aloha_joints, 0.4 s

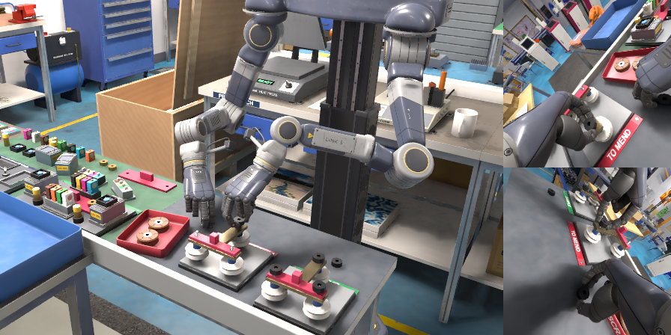R joints 70 22 -82 94 44 -67 -38, 450 -150 17, 0 0 -100, 66 75 0, 32, tips 15 23 124, 24 70 125, 6 70 125, -10 40 66, -22 39 60. L joints 23 45 -75 92 21 -72 39, 512 1 97, 0 0 -100, -94 35 0, 18, tips 16 -31 124, 24 -64 125, 6 -63 124, -10 -43 56, -22 -42 51. Torso joints 647. Base. Camera 1419 593 746, -77 -48 -43, -54 84 3
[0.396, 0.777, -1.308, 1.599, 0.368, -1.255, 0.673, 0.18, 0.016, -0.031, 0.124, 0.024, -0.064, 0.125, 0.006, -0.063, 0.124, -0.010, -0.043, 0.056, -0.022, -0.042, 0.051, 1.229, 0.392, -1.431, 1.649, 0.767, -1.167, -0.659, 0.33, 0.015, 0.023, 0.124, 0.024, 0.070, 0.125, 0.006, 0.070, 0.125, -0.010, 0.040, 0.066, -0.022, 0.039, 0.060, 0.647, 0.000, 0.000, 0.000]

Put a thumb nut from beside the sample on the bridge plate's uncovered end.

[0.392, 0.778, -1.305, 1.598, 0.368, -1.258, 0.676, 0.24, 0.015, -0.028, 0.124, 0.023, -0.068, 0.125, 0.006, -0.066, 0.124, -0.011, -0.043, 0.056, -0.021, -0.042, 0.051, 1.227, 0.392, -1.431, 1.648, 0.767, -1.165, -0.659, 0.33, 0.015, 0.023, 0.124, 0.024, 0.070, 0.125, 0.006, 0.071, 0.125, -0.010, 0.040, 0.066, -0.021, 0.039, 0.059, 0.647, 0.000, 0.000, 0.000]
